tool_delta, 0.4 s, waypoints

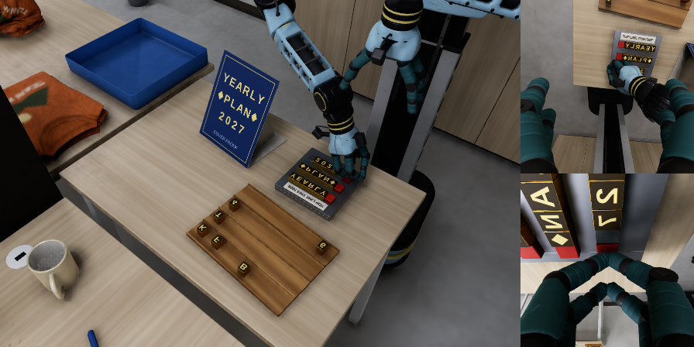R 234 781 696, 33 91 -26, 63 0 78, 0, tips 18 -3 130, 19 7 130, -19 5 130, -19 -5 130. L 223 476 633, 0 100 0, -85 0 53, 112, tips 19 66 131, 19 -66 131, -19 -66 131, -19 66 131. Base. Camera 836, 0 75 67, 100 0 0

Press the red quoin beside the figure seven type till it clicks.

R498499495500500500500t500514493i500479488m500479487r500521488 L500500500 B500500500
